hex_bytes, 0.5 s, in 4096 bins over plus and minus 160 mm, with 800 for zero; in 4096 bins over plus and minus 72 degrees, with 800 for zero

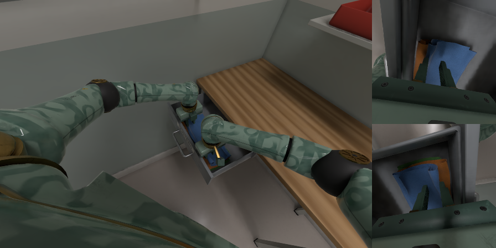R 100 579 254, 7 100 3, -89 8 -46, 26. L 21 581 424, 6 100 3, 89 -7 45, 26. Base. Head 26 54. Camera 1303, 0 81 58, 100 0 0

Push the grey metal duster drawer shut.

8017FC6357CD7FA801BD480280162B8377F87FCBCA800800800800800
